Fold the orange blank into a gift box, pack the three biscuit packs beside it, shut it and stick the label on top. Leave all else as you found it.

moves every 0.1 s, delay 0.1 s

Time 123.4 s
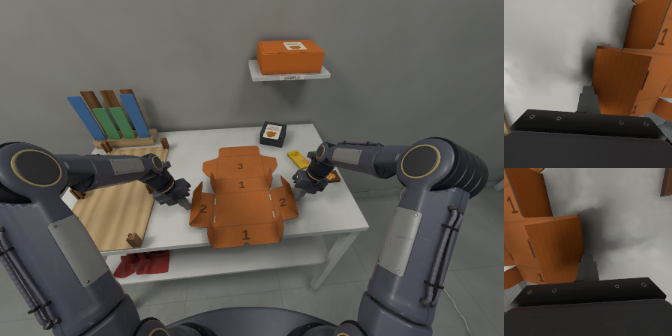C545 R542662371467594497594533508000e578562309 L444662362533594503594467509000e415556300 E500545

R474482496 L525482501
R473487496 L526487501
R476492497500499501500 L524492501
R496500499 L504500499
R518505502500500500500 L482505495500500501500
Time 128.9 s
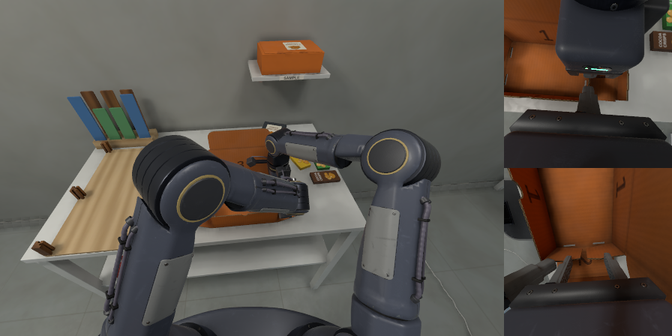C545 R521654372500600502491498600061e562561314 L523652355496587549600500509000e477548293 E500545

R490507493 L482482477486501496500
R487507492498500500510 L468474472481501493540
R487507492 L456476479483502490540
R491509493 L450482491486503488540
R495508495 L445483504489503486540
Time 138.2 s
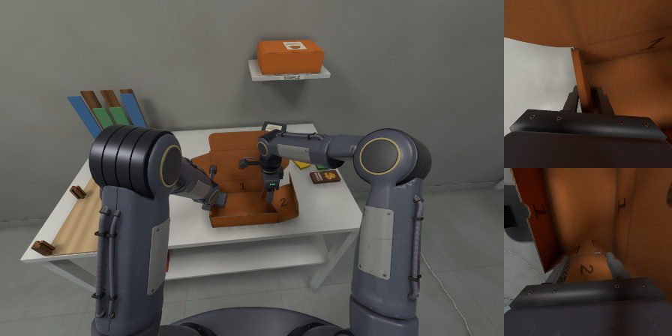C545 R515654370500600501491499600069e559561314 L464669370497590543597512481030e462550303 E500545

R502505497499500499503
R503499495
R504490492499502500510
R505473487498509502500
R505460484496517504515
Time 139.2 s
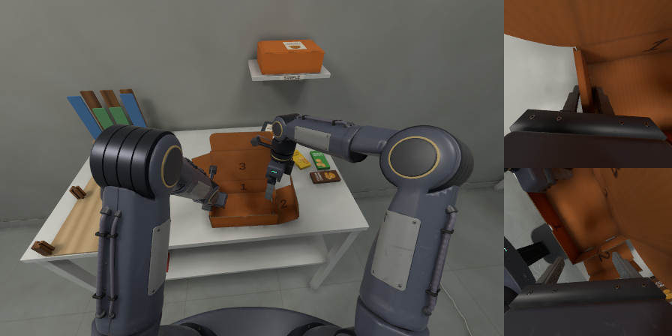C545 R518637363483598489549518586099e566553305 L464669370497590543597512481030e462550303 E500545

R501488504489541510506
R502488507489541510500
R505489509489539510505
R517490509489534513500
R532492509490527517500
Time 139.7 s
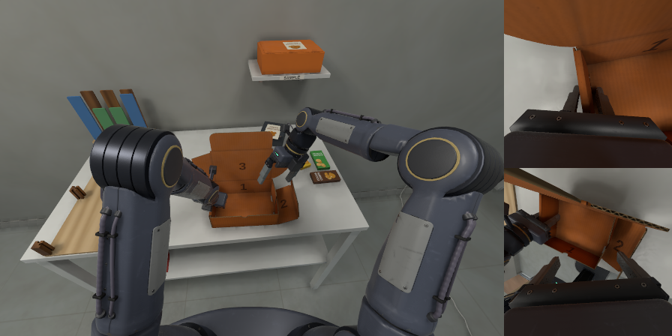C545 R520631367457590492586543526110e573552301 L464669370497590543597512481030e462550303 E500545

R545501507493515518500
R546512505497505517500
R530531502499500513500
R513546500500499509500
R502546499500500505500
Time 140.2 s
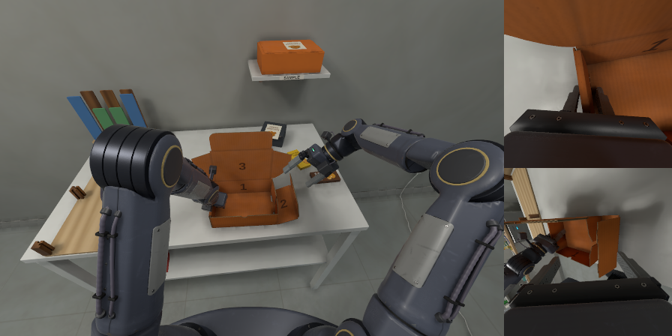C545 R540639370432573495573568505110e587562304 L464669370497590543597512481030e461550303 E500545

R497537499500500502500
R486530498
R477526497500500500500
R476517497
R481506498
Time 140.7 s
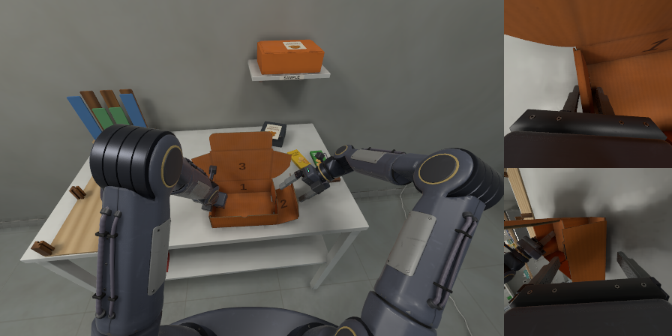C545 R534657369429570494570571505110e588570311 L464669370497590543597512481030e462550303 E500545

R485495498
R487488498
R487482498
R486479498
R485480498500500501500
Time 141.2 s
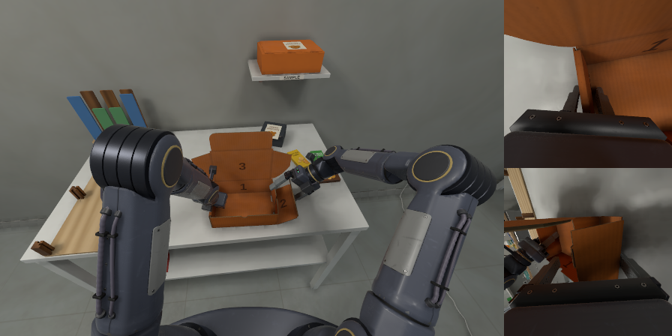C545 R527654369430571495571571505110e585567310 L464669370497590543597512481030e462550303 E500545

R483483498500500502500
R483486498500500503500
R482489497500500505494
R483494497499500505500
R485498497499500505468
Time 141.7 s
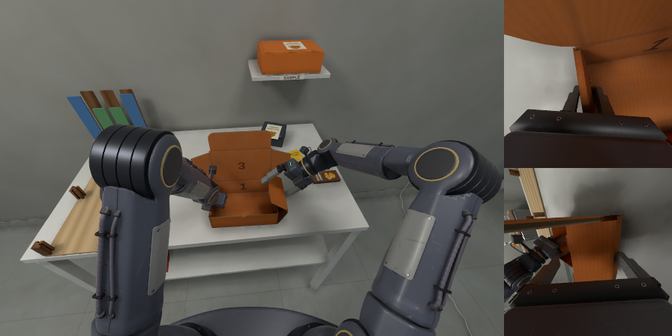C545 R518645368426567495567574505110e583564309 L464669370497590543597512481030e461550303 E500545

R494504499
R503509499500500500465
R504513500501500495500
R499516500502500489492
R495517502504502486500
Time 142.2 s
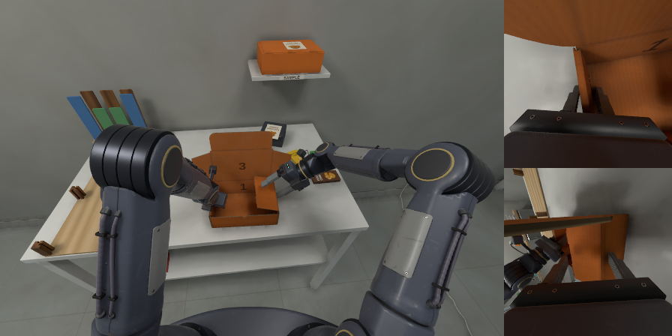C545 R517649368426567495567574505075e583566310 L464669370497590543597512481030e461550303 E500545

R495516505507505484495
R496515508510507483500
R498514509511507482485
R500514507512506482500
R499513504513505482490
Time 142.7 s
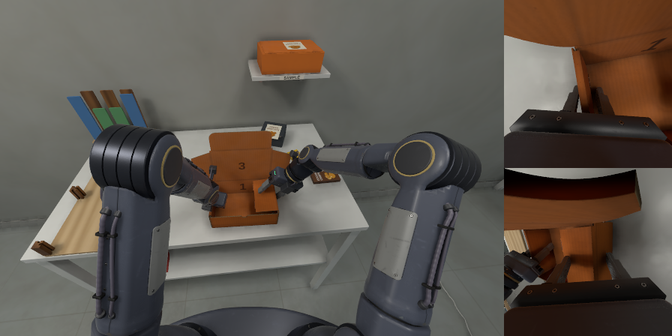C545 R515658372452587512588548506062e567557309 L464669370497590543597512481030e461550303 E500545

R502513503513504482500
R501513503512503483490
R502513503512503483492
R501513502511502484492
R503511502510501486493
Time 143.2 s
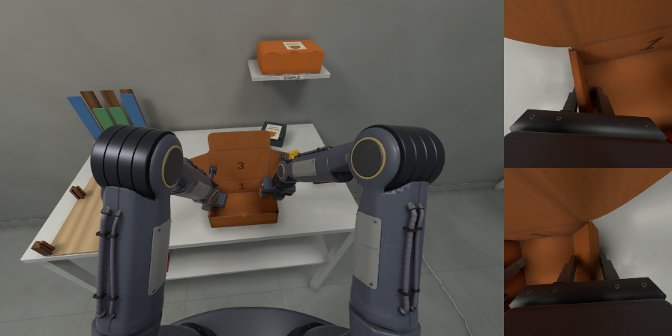C545 R517665374483592535598516508043e542551305 L464669370497590543597512481030e462550303 E500545

R505507502509500487481
R507502501506493488500
R508501500503485489483
R509500500501482491500
R507499500500484492490
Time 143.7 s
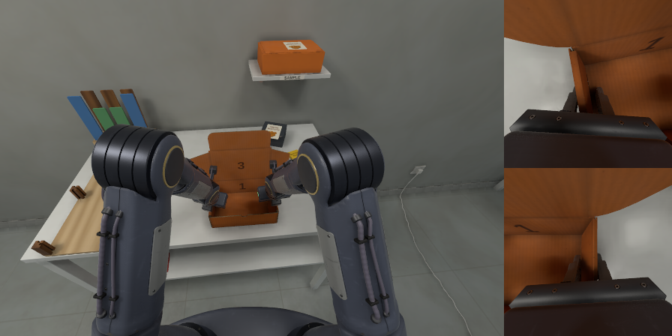C545 R520667374497590544598494518022e531552302 L464669370497590543597513482030e463550303 E500545

R505499500500490494490
R503499500500495497492
R502499499500498499492
R501500499500499500492
hold
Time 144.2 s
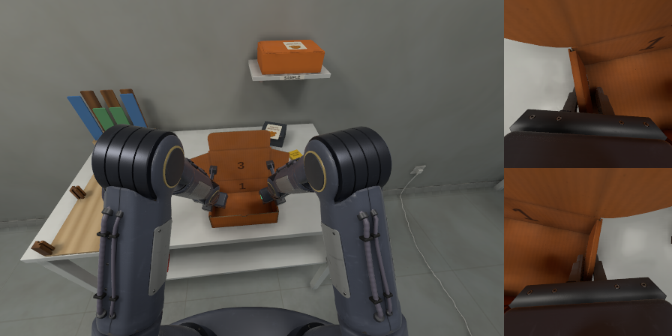C545 R521667375497590544594487532015e533552303 L464669370496590543597513482030e463550303 E500545

hold
R501499499
hold
hold
R501502498499498500507
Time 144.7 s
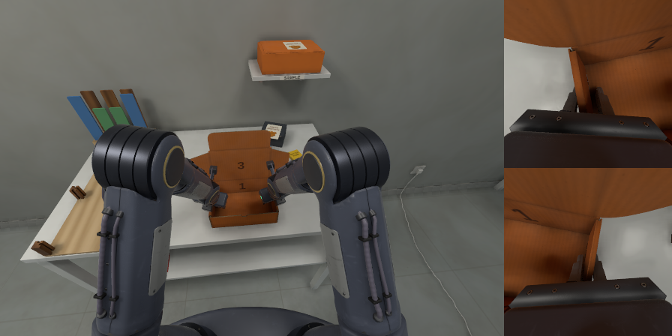C545 R521667375497590544594487532014e532552303 L464669370496590543597513482030e463550303 E500545

R501505498
R501506498
R501509498
R501511498
R501514498499499499507
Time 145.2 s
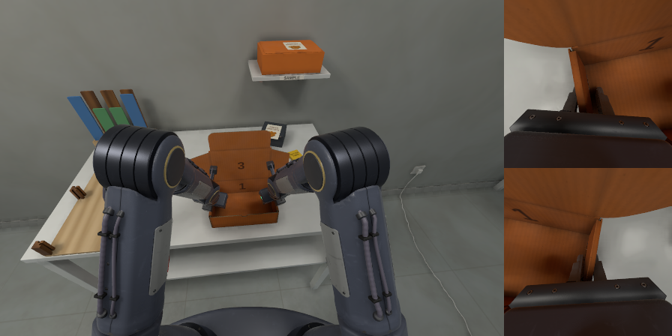C545 R521668375497590544594487533015e533552304 L464669371496590543597513482030e463550304 E500545

R501516498
R501516498499499500514
R501516498
hold
hold
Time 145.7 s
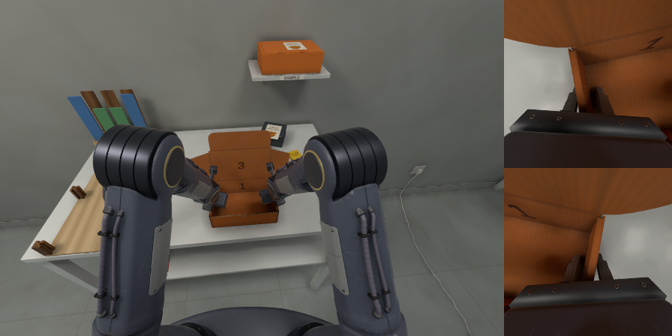C545 R521670375496591542594488533030e533553306 L464669371496590543597513482030e462550304 E500545

hold
R502511500
R502510501
R501506501
R501503501
R501503501
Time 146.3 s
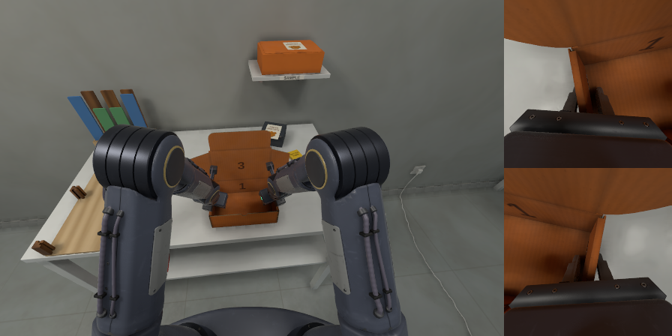C545 R521669375497591541593488534030e534553305 L464669371496590543597513482030e462550304 E500545

R501503500503500500500
hold
hold
R501493499 L499493500
R501480499501500500503 L499480500501500500503
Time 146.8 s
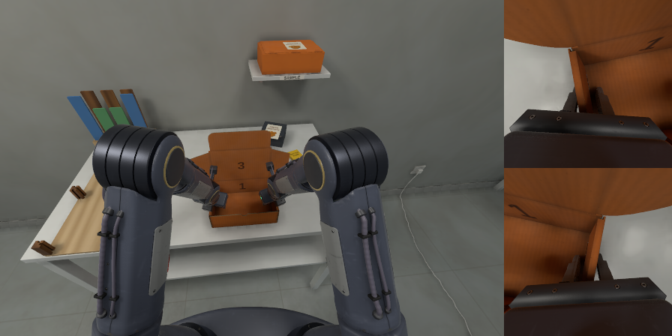C545 R521669375497590543593487534030e533552304 L464669370496590543597513482030e462550303 E500545

R500460500 L499460499
R501447499501500500508 L499447497501500500513
R507442498500501501500 L494445490498498499500
R517446496498503501509 L486453481494496498522
R531456494496506501500 L476469469490493496500
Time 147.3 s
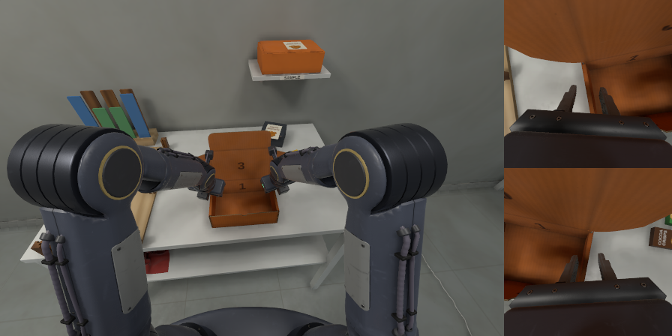C545 R523646374497590543594488533044e544541290 L462646368496591541598511483050e448539286 E500545

R543465492495507501509 L467485457487491495527
R550470491494508502500 L464494452485490494500
R551473489493509502511 L467497455486490494500
R552478484492510502500 L478499470491493497500
R547487478492510502510
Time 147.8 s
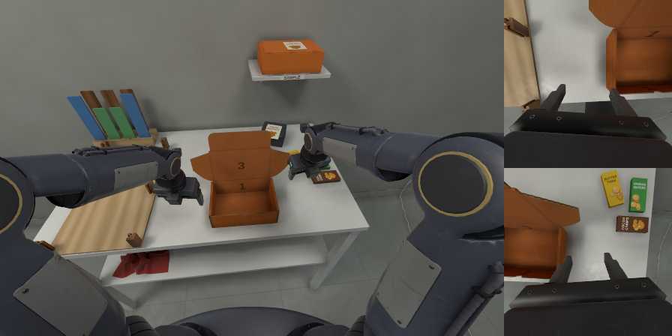C545 R547628369499594533598494520065e560537279 L445639346501598519600500498084e432536272 E500545

R534505466492511502500 L500501498499500500500
R517523455492510502509
R505533451493509502500
R502534454494509501500
R500521472496505501500
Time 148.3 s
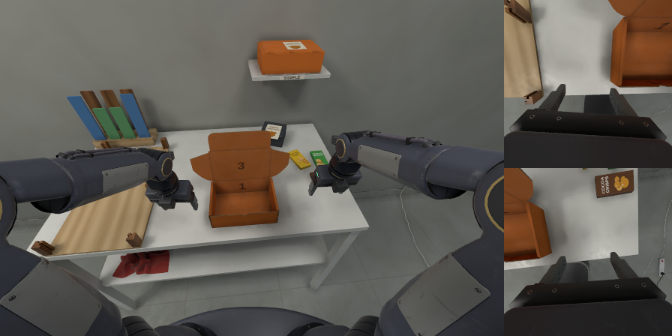C545 R559636349500598520600500502085e566536271 L445640345501598518600500498084e432536272 E500545

R500508489
hold
hold
R499499499
hold
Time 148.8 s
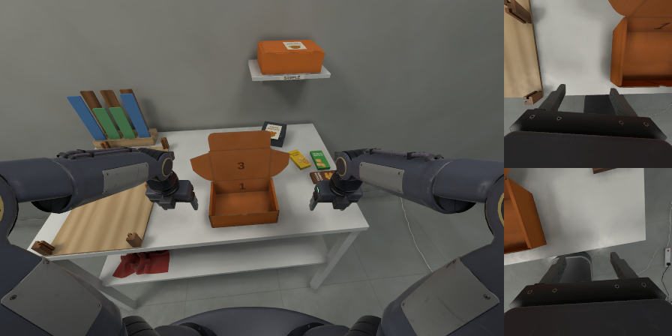C545 R559640344500598517600500499085e567536271 L445640345500598518600500498084e432536272 E500545

L499500499
hold
hold
hold
B500498505
B500492519
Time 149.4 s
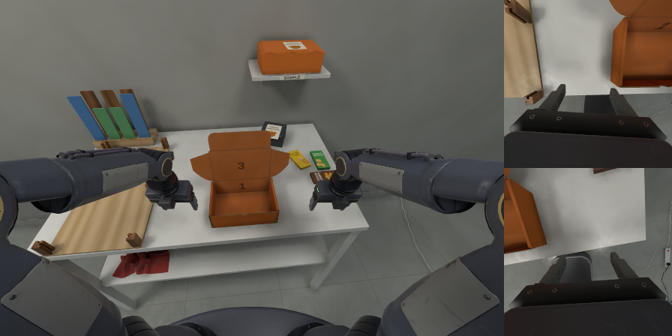C545 R559640344500598517600500499085e567536271 L444640345501598518600500498084e432536272 E500545

B499483537
R502500499500501500500 L501499499 B499477550
B500476553
R500499499500500500500 B500480547
R499499500 B500486534
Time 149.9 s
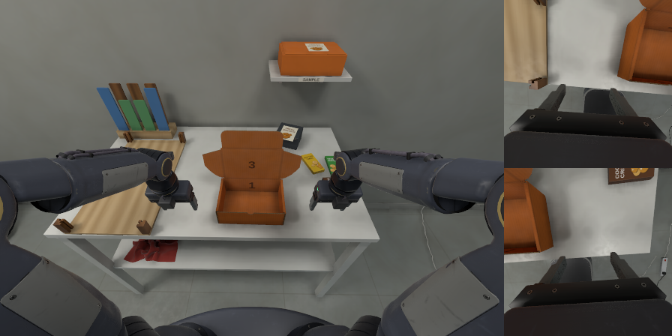C545 R559640344500598517600500498085e567536272 L444640346500598518600500498084e432536272 E500545

B500494514
hold
hold
hold
R500500499
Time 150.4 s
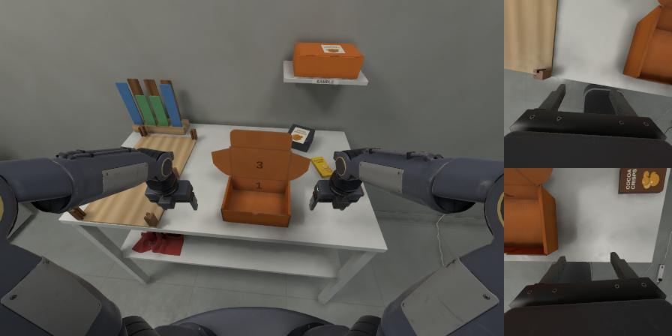C545 R559640344500599517600500499085e567536271 L444640345501598518600500498084e432536272 E500545

hold
hold
R502499503501500500497
R512498522503498500500
R522498542505495501500
R528498553505494501500
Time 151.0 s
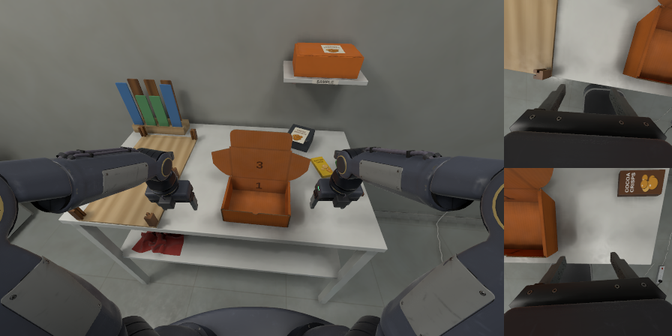C545 R561640348500598519600500500085e566536273 L444640346501598518600500498084e432536273 E500545

R529497553506495500495
R529496554507495500500
R528497553507494501500
R525499554507494501500
R521501556507494501495
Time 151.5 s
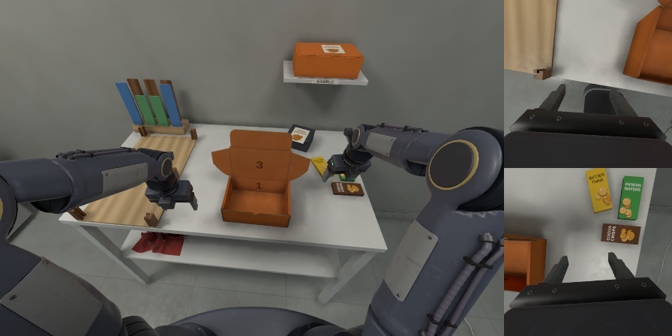C545 R578639379496595529599501512077e570547296 L444640345501598518600500498084e432536272 E500545

R513503557507494501500
R507507559507494500500
R502517555507495500500
R500525548506496501500
R499531529
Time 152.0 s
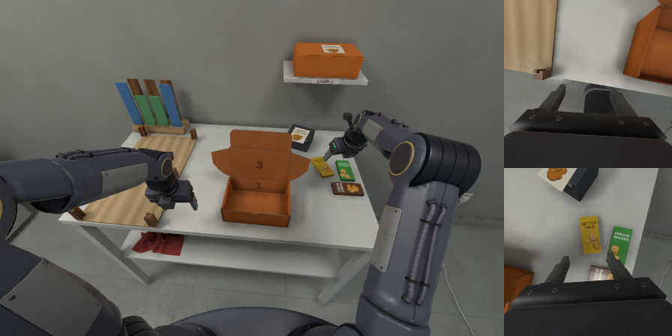C545 R584644409491592539598500522072e574567316 L444640345501598518600500498084e432536272 E500545

R499530510502499500500
R499519500
hold
R499499499
hold
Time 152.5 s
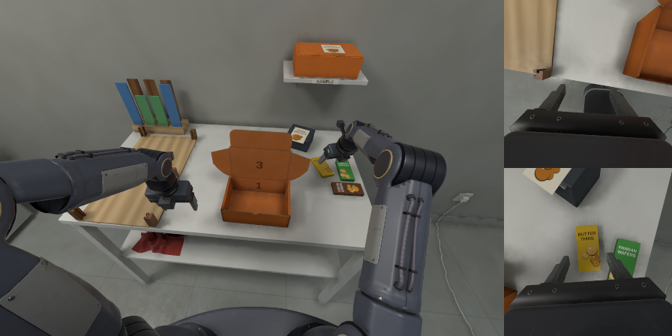C545 R584655414490591541597500523072e574572319 L444640345500598518600500498084e432536272 E500545

hold
hold
R499513504
R498527509500500500497
R498534512
R498531512
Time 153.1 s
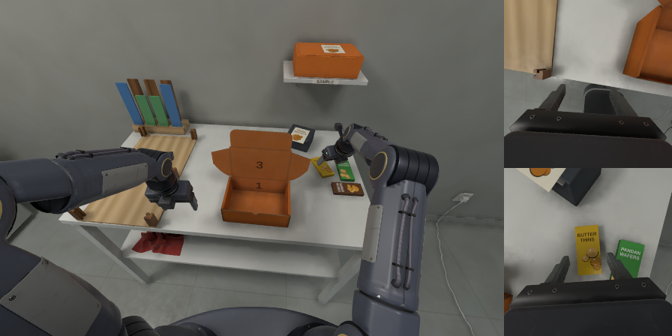C545 R583662417490591541597500523072e574580323 L444640345500598518600500498084e432536272 E500545

R497523508
R498514505500500500496
R499506502
hold
hold
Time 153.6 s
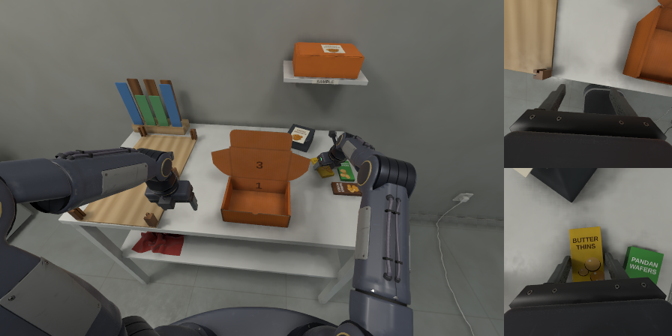C545 R583672421490591541597500523065e574586327 L444640345500598518600500498084e432536272 E500545

R500500499500500500497
hold
R499500499500500500497
hold
R499500499500500500497
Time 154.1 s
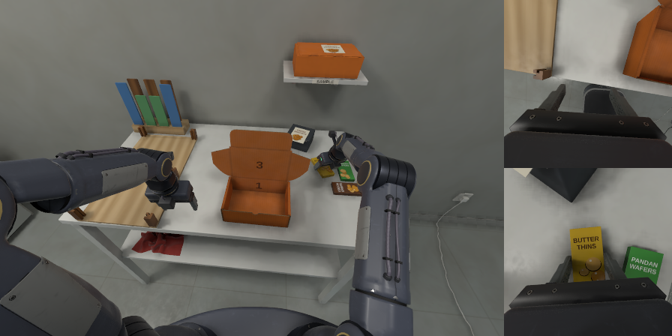C545 R583672421490591541597500523059e574586327 L444640345500598518600500498084e432536272 E500545

hold
R500500499500500500497
hold
R500499499500499500497
R500494499
R500486498
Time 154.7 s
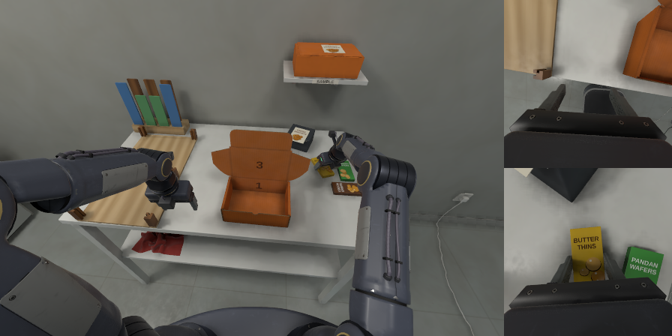C545 R583671421490591541597500524057e574586326 L444640345500598518600500498084e432536272 E500545

R500470497
R500460495501500500497
R500469496
R500488498
hold
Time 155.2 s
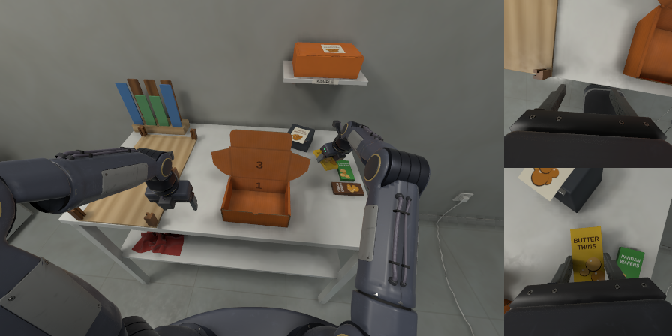C545 R583658420490590541597500524056e574579323 L444640345500598518600500498084e432536272 E500545

hold
R500488498
R500474496
R500458491500499500500
R500449482500497500500e497470482
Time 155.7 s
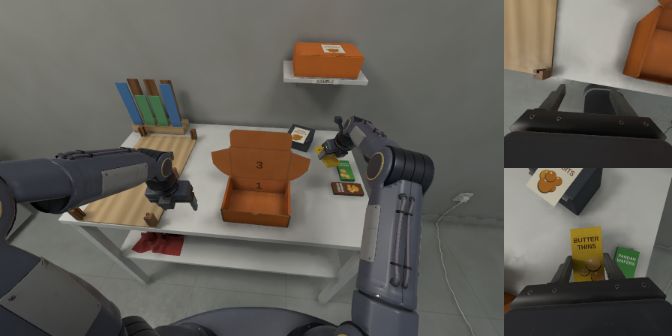C545 R583651419490590541597500524056e574576322 L444640345500598518600500498084e432536272 E500545

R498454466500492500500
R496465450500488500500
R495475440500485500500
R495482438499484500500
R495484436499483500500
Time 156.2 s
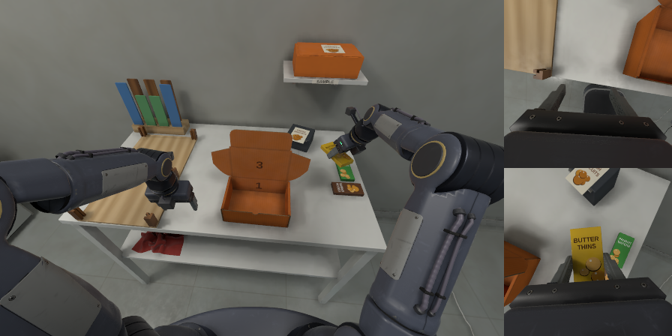C545 R581631393481590538589500545056e578552298 L444640345500598518600500498084e432536272 E500545

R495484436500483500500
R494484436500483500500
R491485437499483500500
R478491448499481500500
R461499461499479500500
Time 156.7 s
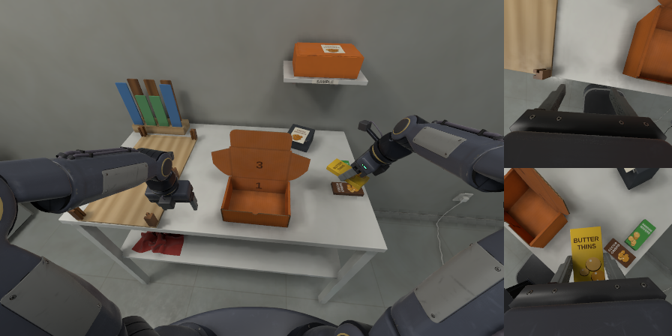C545 R577624364472590532574499568056e581542276 L444640345500598518600500498084e432536273 E500545

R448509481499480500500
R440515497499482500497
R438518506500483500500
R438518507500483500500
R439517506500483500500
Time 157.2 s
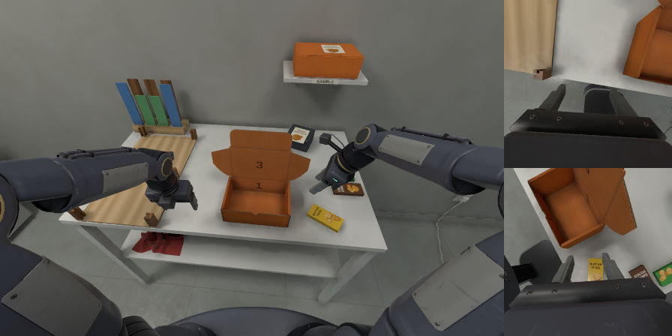C545 R544632359462591518543500590051e578542280 L444640345500598518600500498084e432536272 E500545

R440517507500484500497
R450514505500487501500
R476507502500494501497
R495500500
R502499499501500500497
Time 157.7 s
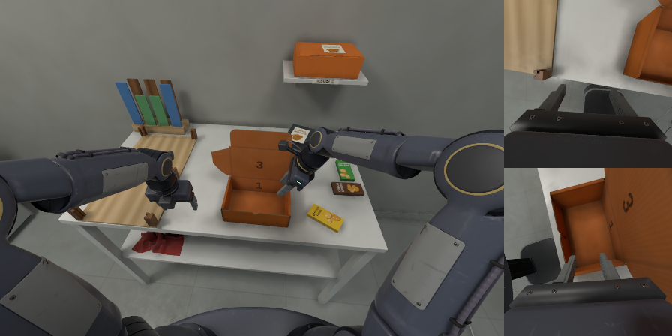C545 R525637362459591511526500596045e573546291 L444640345501598518600500498084e432536272 E500545

R501499499
hold
R501499499500500500507
R518502495500504500500
R541504490500509500515
R557506486500513500500
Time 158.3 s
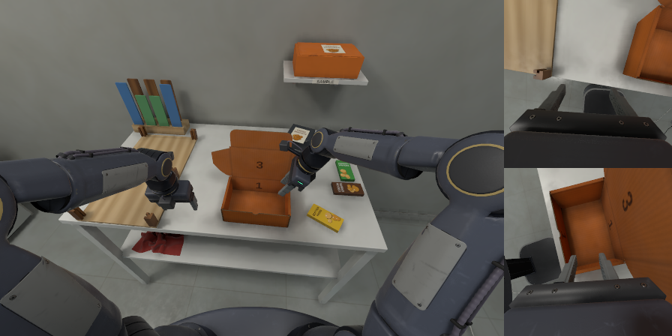C545 R528638361460591512528500596042e574545290 L444640345501598518600500498084e432536272 E500545

R559506486500513500513
R559506486500513500500
R559506486500513500506
R556512486500512500500
R551520487500511500500
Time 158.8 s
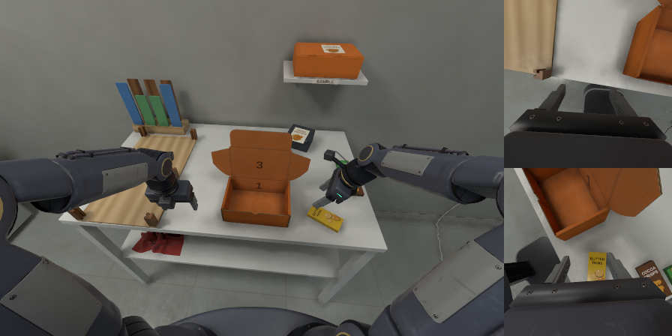C545 R562642354464590522552500585070e583543276 L444640345501598518600500498084e432536272 E500545

R536528491500508500500
R515532496
R502523499500501499500
R499510499
hold
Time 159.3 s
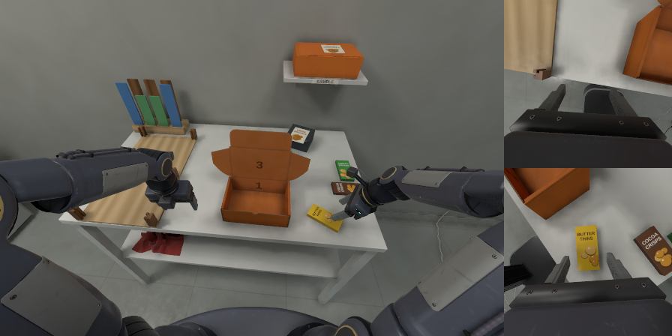C545 R574655350466591526560500580070e587546280 L444640345500598518600500498084e432536272 E500545

hold
R495513502
R490527505500500500497
R488533506
R489530506
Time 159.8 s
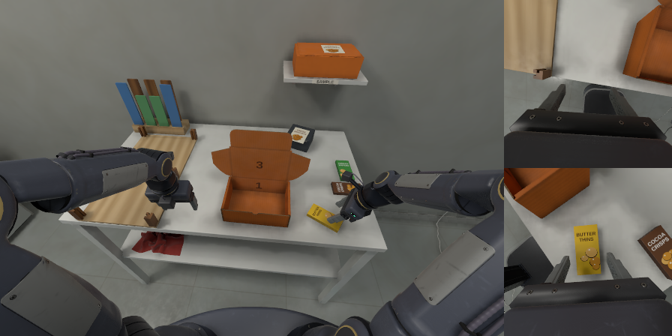C545 R571662352466591525560500580070e589551287 L444640345500598518600500498084e432536272 E500545

R491523505
R494515503
R497507501
hold
R499501499500499500497
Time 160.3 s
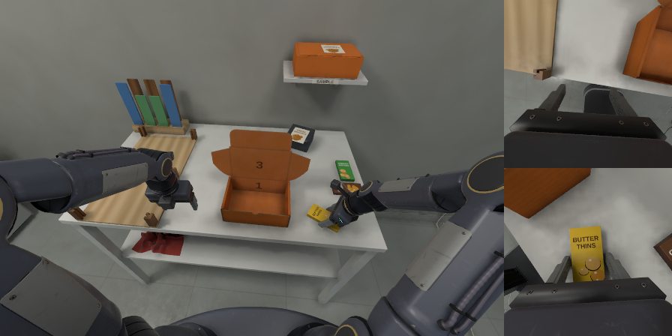C545 R568672354466591525560500580067e591555293 L444640345500598518600500498084e432536272 E500545

hold
R500501499500500500497
hold
R500501499500500500497
hold
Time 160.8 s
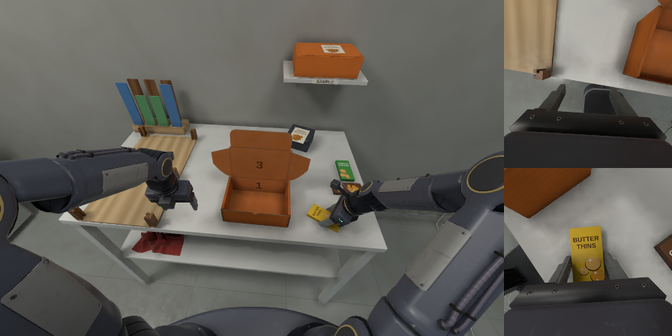C545 R568671354466591525560500580062e591555293 L444640345500598518600500498084e432536273 E500545

R499501499500500500497
hold
R499501499500500500497
hold
R499500499500500500497
R499495499
R500487499
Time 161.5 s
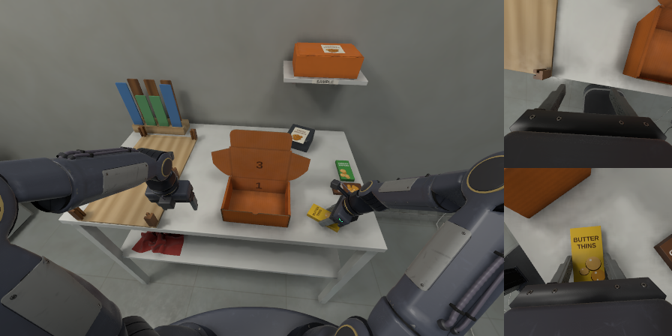C545 R568671354466591525560500580057e590555293 L444640345500598518600500498084e432536272 E500545

R502470498500500500497
R503460497
R502470497
hold
R500499500
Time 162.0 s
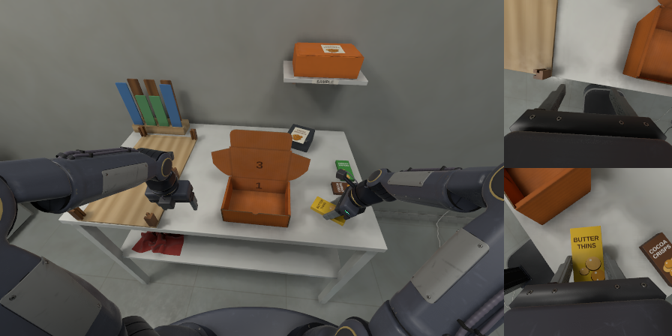C545 R569658354466591525560500580056e587548285 L444640345500598518600500498084e432536273 E500545

hold
hold
hold
R500488499
R501475498
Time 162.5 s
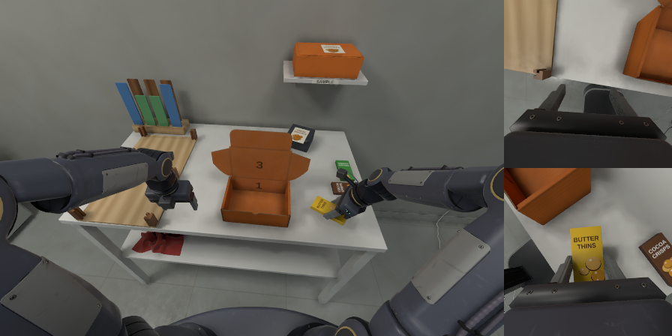C545 R569657353466591525560500580056e587548283 L444640345500598518600500498084e432536272 E500545

R502457498500499500500
R501444499500498500500
R496437502500494500500
R488441505500491500500
R469464508500488500500
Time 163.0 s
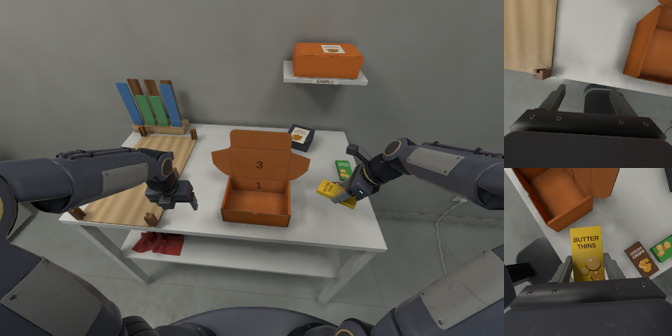C545 R568629355464591522553500585056e582541271 L444640345500598518600500498084e432536273 E500545

R450490510500486500500
R440509510500486500500
R437517509500487500500e487505530
R439520507500488500500e484507532
R438521507501488501500e482509534
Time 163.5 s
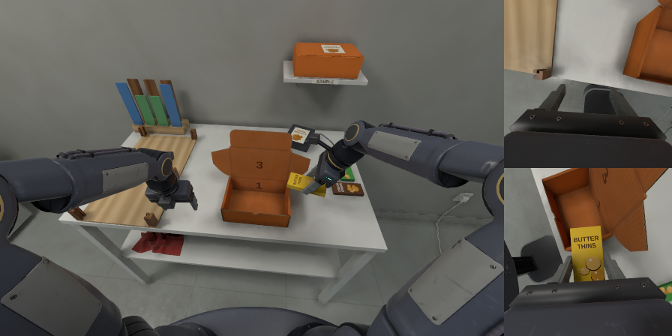C545 R538632360460591513531500595056e577543284 L444640345500598518600500498084e432536272 E500545

R441520507501488501500e481512535
R442522507500488500500
R450532508500491500500
R460543508501493501500
R474553508
